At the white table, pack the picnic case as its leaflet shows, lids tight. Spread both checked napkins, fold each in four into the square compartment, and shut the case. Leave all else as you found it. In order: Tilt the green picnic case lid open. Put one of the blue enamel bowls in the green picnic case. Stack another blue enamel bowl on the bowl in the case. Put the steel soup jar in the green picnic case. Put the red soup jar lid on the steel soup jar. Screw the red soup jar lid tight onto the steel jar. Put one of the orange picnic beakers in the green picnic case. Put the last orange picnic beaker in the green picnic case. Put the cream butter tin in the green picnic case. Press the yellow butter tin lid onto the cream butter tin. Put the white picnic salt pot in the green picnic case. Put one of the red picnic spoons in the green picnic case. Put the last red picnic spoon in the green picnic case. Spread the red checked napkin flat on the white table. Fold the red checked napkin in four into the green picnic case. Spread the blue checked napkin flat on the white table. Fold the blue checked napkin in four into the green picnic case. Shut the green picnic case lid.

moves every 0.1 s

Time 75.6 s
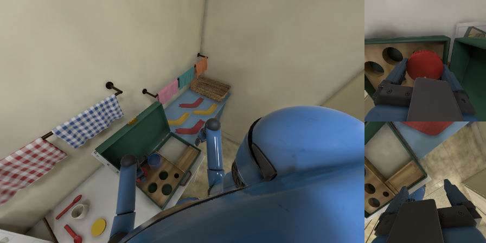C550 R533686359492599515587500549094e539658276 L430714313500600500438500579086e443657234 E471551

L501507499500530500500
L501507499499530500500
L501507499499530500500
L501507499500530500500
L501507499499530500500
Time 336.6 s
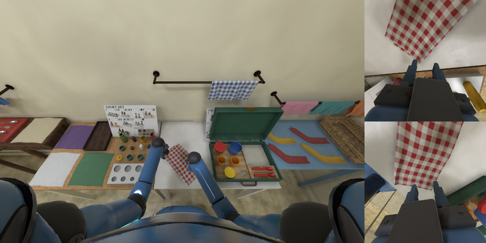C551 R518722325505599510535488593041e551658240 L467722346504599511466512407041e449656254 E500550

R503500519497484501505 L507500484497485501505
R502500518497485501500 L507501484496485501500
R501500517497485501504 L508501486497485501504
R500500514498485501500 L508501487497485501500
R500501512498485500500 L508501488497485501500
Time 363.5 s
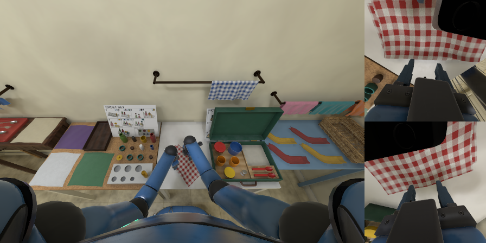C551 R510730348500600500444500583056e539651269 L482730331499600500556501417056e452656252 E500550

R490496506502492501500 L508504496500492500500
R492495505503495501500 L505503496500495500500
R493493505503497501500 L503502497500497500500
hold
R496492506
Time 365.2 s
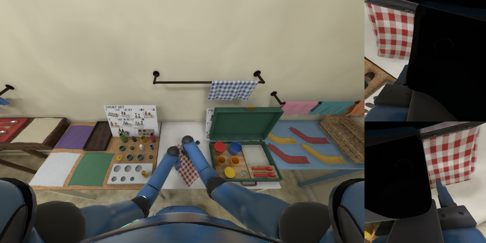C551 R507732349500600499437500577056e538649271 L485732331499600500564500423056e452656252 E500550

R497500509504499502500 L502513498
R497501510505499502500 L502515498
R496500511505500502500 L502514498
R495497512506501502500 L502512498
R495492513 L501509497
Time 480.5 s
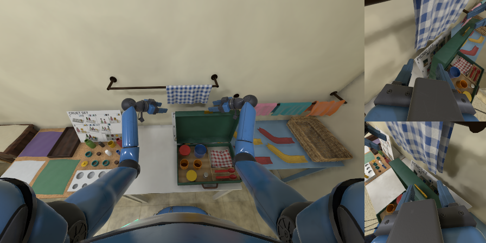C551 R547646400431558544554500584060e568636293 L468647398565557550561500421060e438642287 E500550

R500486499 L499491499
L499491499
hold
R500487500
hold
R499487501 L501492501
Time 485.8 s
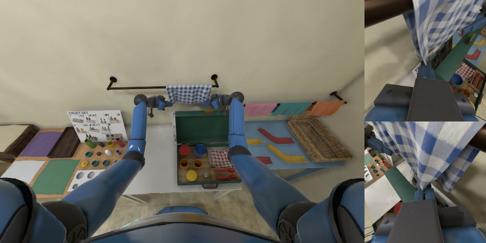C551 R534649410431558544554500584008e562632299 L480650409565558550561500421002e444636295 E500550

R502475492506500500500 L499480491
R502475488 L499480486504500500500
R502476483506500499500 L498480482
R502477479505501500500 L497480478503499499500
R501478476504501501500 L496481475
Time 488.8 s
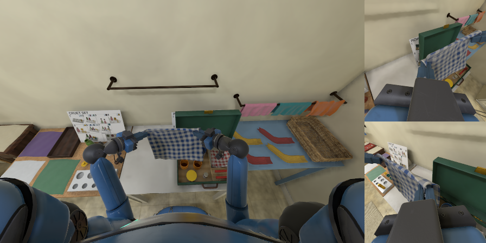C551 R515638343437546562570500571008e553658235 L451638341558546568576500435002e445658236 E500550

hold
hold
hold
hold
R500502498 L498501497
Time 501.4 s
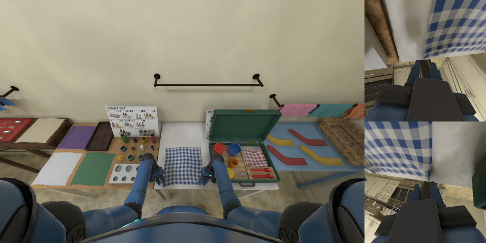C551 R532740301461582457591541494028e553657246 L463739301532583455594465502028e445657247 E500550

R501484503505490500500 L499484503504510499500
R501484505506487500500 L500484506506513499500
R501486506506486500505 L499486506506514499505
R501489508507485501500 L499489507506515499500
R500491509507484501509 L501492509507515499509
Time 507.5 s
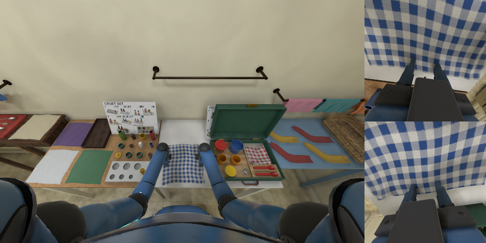C551 R533735338500600500499500600050e549656255 L468735338500600500500500400050e450656256 E500550

R500503498 L500502498
R500503499 L500502498
R499503499 L500502498
R500504498 L500503498500499500500
R500504498
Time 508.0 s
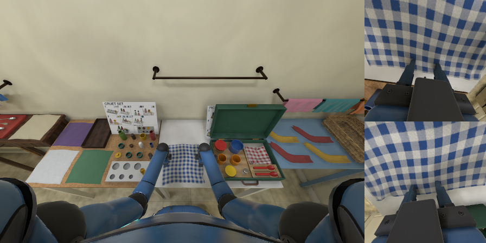C551 R533736338500600500499500600050e549656256 L468735339500600500500500400050e450656257 E500550

L500504498500500500500
R500504498500500501493 L500504498500500500494
R500505498
L500504498500500500494
R500504498501500500504
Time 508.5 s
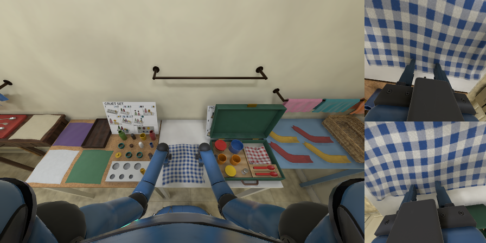C551 R533736339500600500500500600044e549656256 L468735339500600500500500400050e450656257 E500550

hold
R500504498500500500500
R500504498500500500493 L500504498500500500493
hold
hold
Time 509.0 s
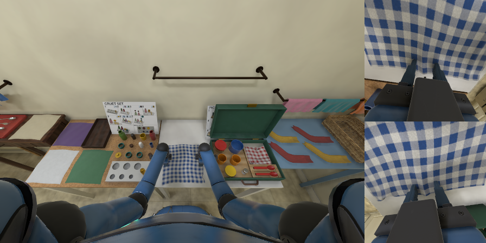C551 R533735339500600500500500600040e549656256 L468735339500600500500500400044e450656257 E500550

L500504498500500500504
L500505498500500500505
hold
R500504498500500500494 L500504498500500500504
hold
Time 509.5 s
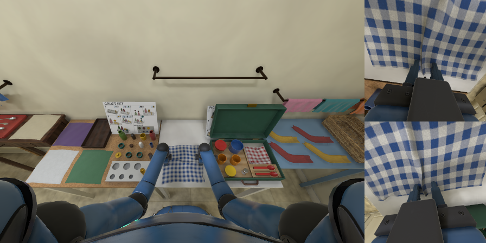C551 R533736339500600500500500600031e549656256 L468735339500600500500500400033e450656257 E500550

hold
hold
R500504499500500500493 L500504498500500500493
hold
L500505498
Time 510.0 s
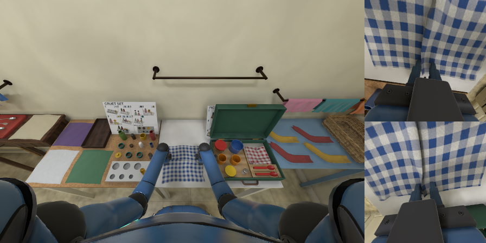C551 R533735339500600500500500600024e549656256 L468735339500600500500500400025e450656257 E500550

hold
R500504498501500500494 L500504498500500500493
hold
hold
L500505498
R499504498500500501494 L500505498500500500494
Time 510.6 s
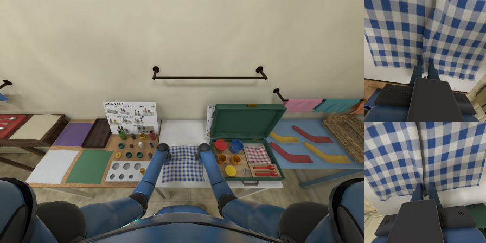C551 R533735339500600501500499600018e549656256 L468735339500600500500500400018e450656257 E500550

L500504498
hold
hold
R500504498500500500495 L500505499500500499495
hold
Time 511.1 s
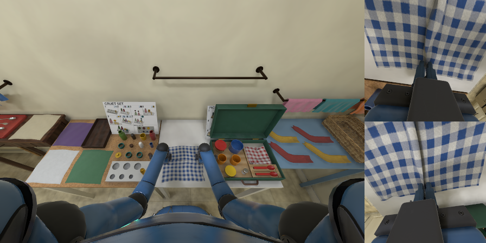C551 R533735339500600501500499600008e549656256 L468735339500600500500500400009e450656257 E500550

L500504498
hold
R500505498
hold
R500504498
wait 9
R500505498
hold
R500504498
hold
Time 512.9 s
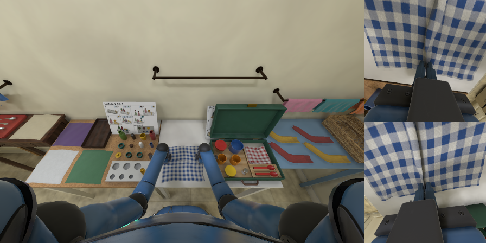C551 R533735339500600501500499600007e549656256 L468735339500600500500500400008e450656257 E500550

hold
R500504499500500500495
hold
hold
hold
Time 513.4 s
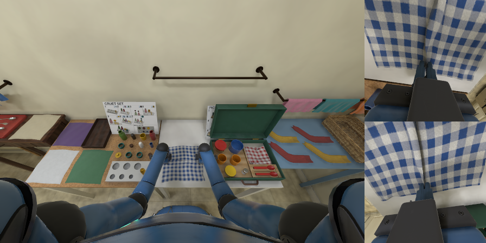C551 R533735338500600501500499600002e549656256 L468735339500600500500500400008e450656257 E500550

hold
hold
hold
hold
hold
hold
hold
hold
R500503498
hold
R500504499
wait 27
L500503498
hold
L500503498
hold
hold
L500500499
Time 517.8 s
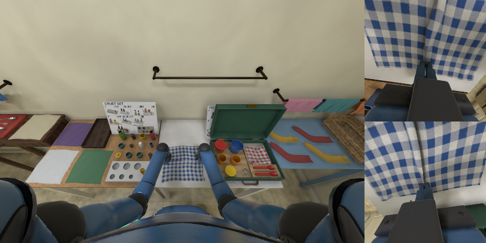C551 R533735338500600501500499600002e549656256 L468735339500600500500500400007e450656256 E500550

hold
L500501498500500500495
hold
hold
hold
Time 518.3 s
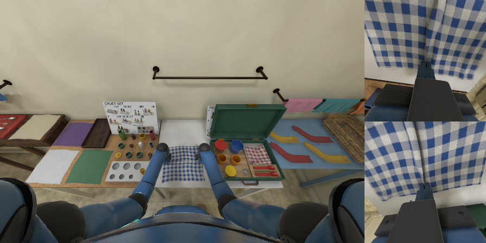C551 R533735338500600501500499600002e549656255 L468735338500600500500500400002e450656256 E500550

L501501499500500500505
L500501499500500500505
L500501499
hold
hold
R500500498 L500500498
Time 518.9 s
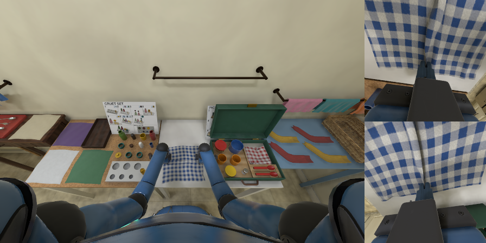C551 R533735338500600501500499600002e549656255 L468735338500600500500500400004e450656256 E500550

hold
hold
hold
hold
L500500498500500500495
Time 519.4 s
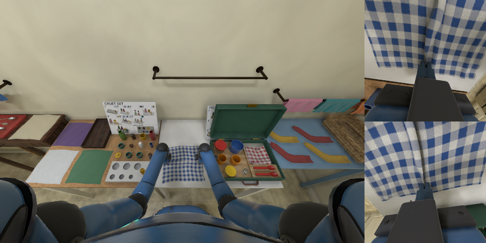C551 R533735338500600501500499600002e549656255 L468735338500600500500500400004e450656256 E500550

hold
L500501499
hold
hold
hold
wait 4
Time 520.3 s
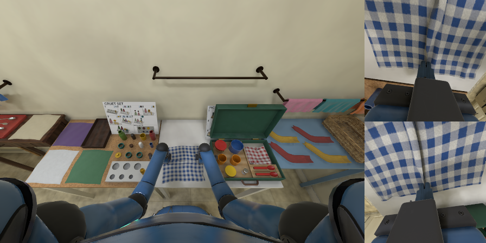C551 R533735338500600501500499600002e549656255 L468735338500600500500500400002e450656256 E500550

R500499499 L501499498
R500496498 L501496498
R500491498 L500493498
R500487498 L500490498
R500482498 L501485498
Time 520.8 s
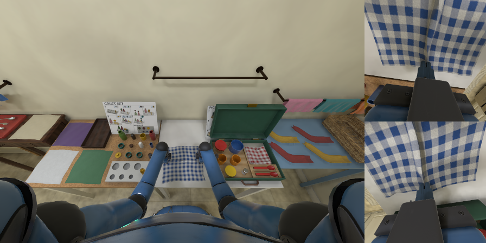C551 R533730338500600501500499600002e549656254 L468731338500600500500500400002e449656255 E500550

R500478498 L501482499
R499475500501499500500 L500480499501499501500
R498474503503497500500 L499478498503498501500
R496474505504496500500 L498477498503498500500
R495474506504497500500 L497478498503498500500
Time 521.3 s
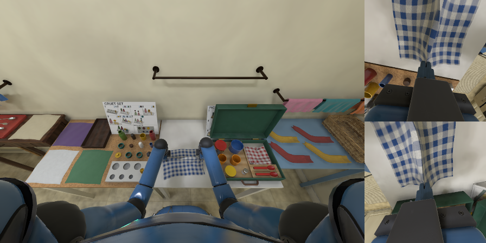C551 R532715340499600505496495600002e549657252 L468718338500600504503504400002e449657251 E500550

R493474508504496500500 L496478498504497500500
R492475511504493500500 L495478498504496500500
R491477513504491500500 L495478498503494500500
R490478514503491501500 L494479497503492501500
R489480516503491501500 L493479496504491501500
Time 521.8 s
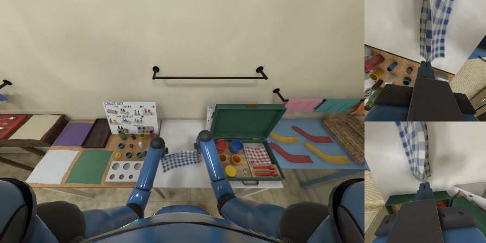C551 R528703347498599512483488598002e548656256 L465706338499599510512510401002e447657247 E500550

R488482518503490501500 L492479496504490501500
R487484519503490501500 L491479495503489501500
R485486520504490501500 L491481494503489501500
R484490521504489500500 L492485496504488501500
R483493521503488500500 L493490497504488501500
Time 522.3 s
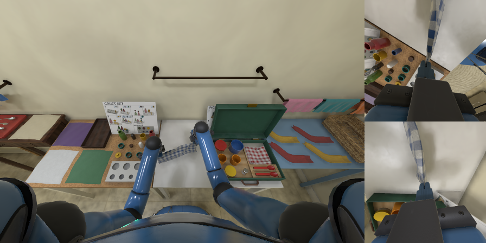C551 R519694360493598517463482591002e544652266 L460694336494598517535518408002e447658244 E500550

R482495521502488501500 L494494497502488501500
R481497521502487501500 L494497497501487501500
R480496521502487501500 L495498498501487501500
R480494521502487502500 L495498498501487501500
R480493521503488502500 L496499497501487501500
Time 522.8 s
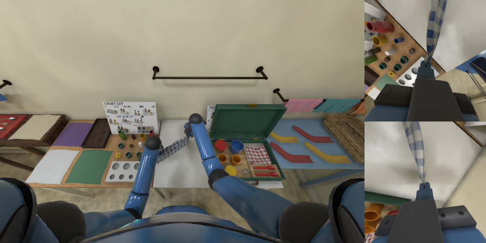C551 R509691373487598517442478578002e540646278 L456692335488598517556521420002e447658243 E500550

R479492521504488501500 L496499497501487501500
R478490523505489501500 L496499497501488501500
R478487523505490502500 L497500498502488501500
R481485521505491502500 L498501498501490501500
R484482519506493502500 L499501498501492501500
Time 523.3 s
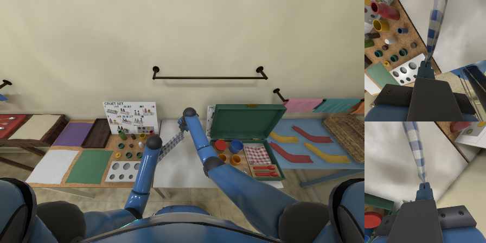C551 R498691383482597516428476565002e535638290 L455691335482597516572524434002e447658244 E500550

R488481516506495502500 L500501498501495501500
R491479513506497502500 L501501498500497500500
L501501498500498500500
hold
R496477510 L500501498
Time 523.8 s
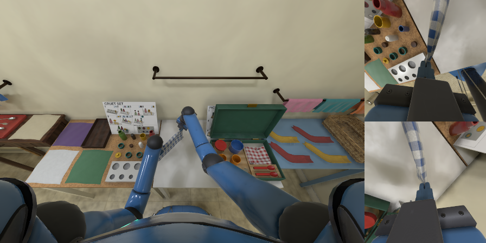C551 R496692384482597515426477563002e533636292 L455691335481597516574525438002e447658245 E500550

hold
hold
hold
hold
hold
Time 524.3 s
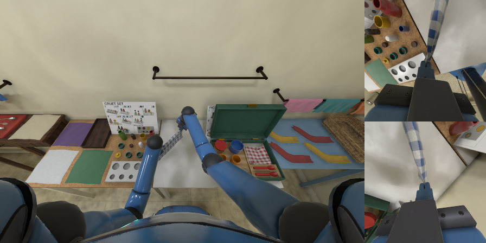C551 R496692384482597515426477563002e533636292 L454691335481597516574524438002e447658245 E500550

hold
hold
hold
hold
hold
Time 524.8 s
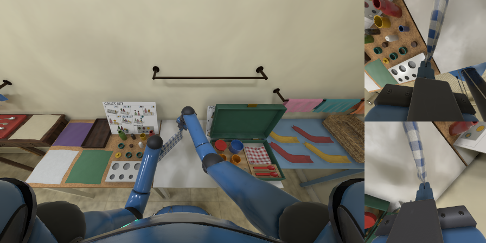C551 R496692384482597515426477563002e533636292 L454691335481597516574524438002e447658245 E500550

hold
hold
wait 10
R496480510508499503500 L501504498
R496484510 L501509497
R499490508 L503515495
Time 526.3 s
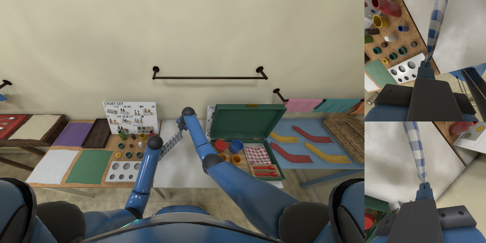C551 R496693385481597516426475562002e533636292 L455693335481597515574524438002e447658244 E500550

R502495506 L505519493
R506498502507500503500 L509520490501501500500
R509498498 L513518487
R511497496 L515516486501500501500
R511497495 L516516486
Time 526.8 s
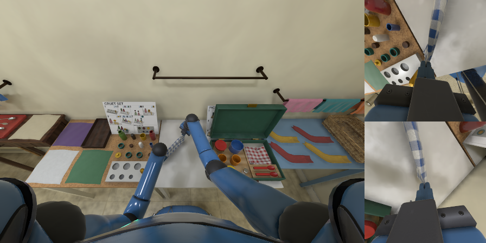C551 R501702380480597517426474562002e537642286 L459702331481597516574525437002e446658238 E500550

R512499494 L516515485501500501500
R513501494505499503500 L515515486502500501500
R513502493 L515515485502500501500
R513503491504500502500 L516514485501500501500
R514505490 L516514485501500501500
